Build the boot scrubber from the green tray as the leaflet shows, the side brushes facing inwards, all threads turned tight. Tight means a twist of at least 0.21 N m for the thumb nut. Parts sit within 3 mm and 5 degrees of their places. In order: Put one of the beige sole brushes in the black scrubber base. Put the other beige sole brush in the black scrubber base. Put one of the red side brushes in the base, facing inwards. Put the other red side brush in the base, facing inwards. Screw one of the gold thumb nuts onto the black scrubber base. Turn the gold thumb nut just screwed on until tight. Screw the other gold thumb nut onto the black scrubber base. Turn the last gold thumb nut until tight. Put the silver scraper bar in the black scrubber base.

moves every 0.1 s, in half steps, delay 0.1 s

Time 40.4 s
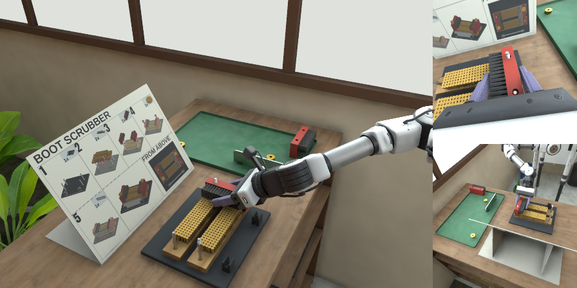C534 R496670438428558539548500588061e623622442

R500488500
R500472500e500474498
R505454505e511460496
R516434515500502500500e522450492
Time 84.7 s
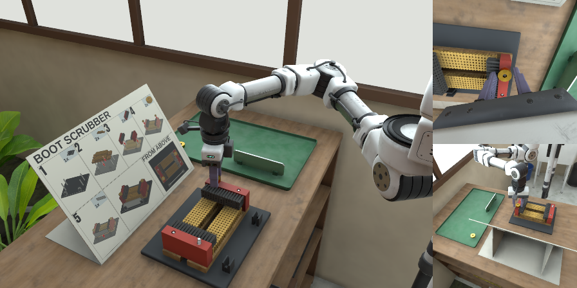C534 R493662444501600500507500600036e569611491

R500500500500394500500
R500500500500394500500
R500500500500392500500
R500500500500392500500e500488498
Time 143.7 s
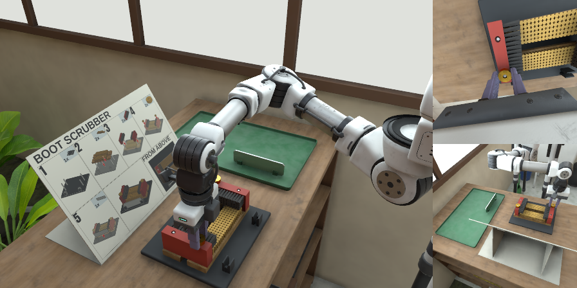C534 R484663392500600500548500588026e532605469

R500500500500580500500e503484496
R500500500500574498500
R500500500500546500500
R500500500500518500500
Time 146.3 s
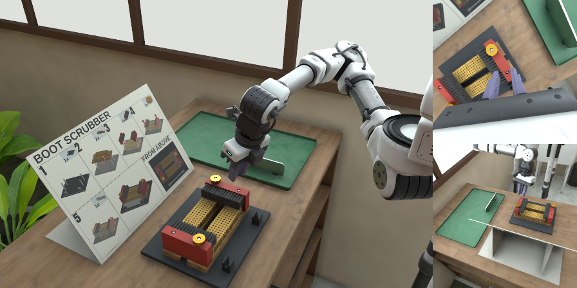C534 R508653440481596520574500568024e580598490

R550514600514480513500
R550518600514480513500
R548522599512480512500
R548526598512482514500
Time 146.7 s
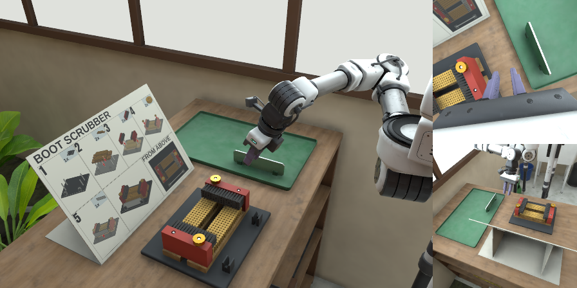C534 R518657460469591526563500578024e610608492

R547530595512482514500
R542536584510482514500
R537540571508484512500
R524538547507488509500
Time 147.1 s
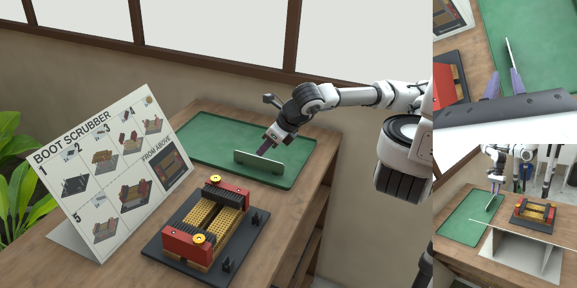C534 R527664479456586526552501585024e638624483

R512532524505492507500
R505518509
hold
R500500500
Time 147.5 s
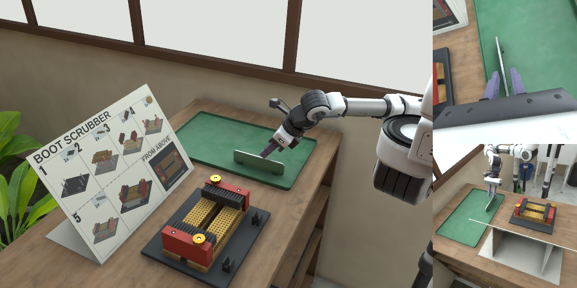C534 R529669484451583526548500588024e647633476

hold
R498502500
R487508502
R477516504
R473528505500498500500
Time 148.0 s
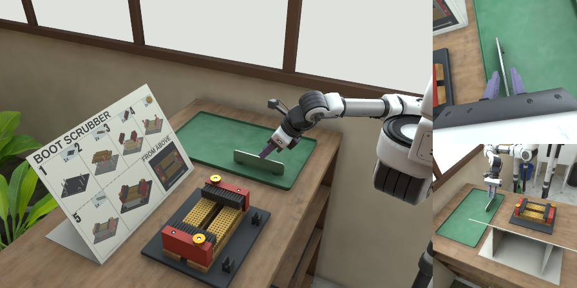C534 R528670484451583527548500588024e646633477

R474534510
R480532509
R485524507
R491512505
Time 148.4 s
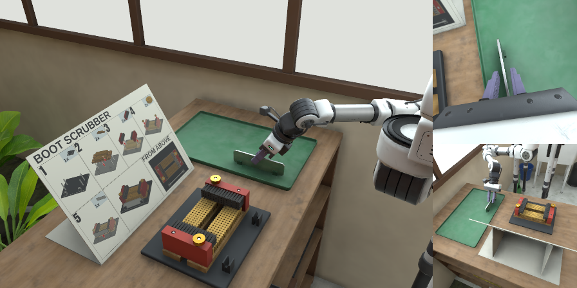C534 R523676486451583526547500588024e641636480

R498504502
hold
R500500500500500500476
hold
R500500500
hold
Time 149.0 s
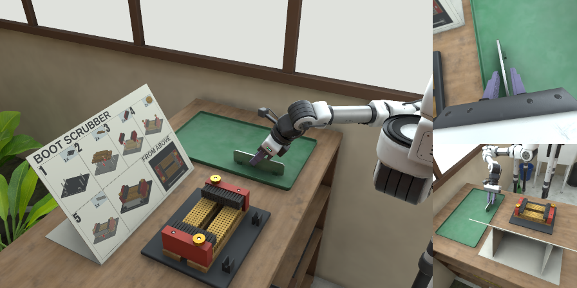C534 R522677486451583526547500588024e640637481

hold
hold
hold
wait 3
R500484500
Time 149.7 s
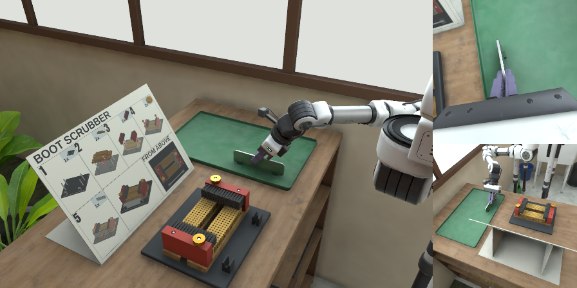C534 R522677486451583526547500588004e640637481

R500464498
R498438489500498500500
R495422479500494500500
R492424464500482500500
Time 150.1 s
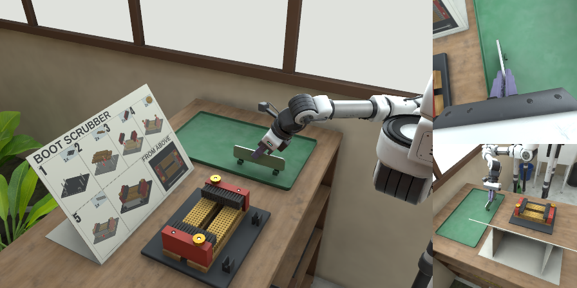C534 R522671485451583526547500588004e640633481

R490434454500468500500
R487444447500462502500
R485450443500462502500
R486456437500462500500
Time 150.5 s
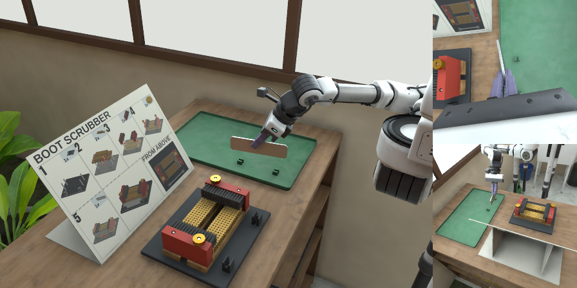C534 R520657477447583516529500596004e638627483

R487460433500462500500
R485466431500462500500
R486470429500462500500
R486476427500462500500
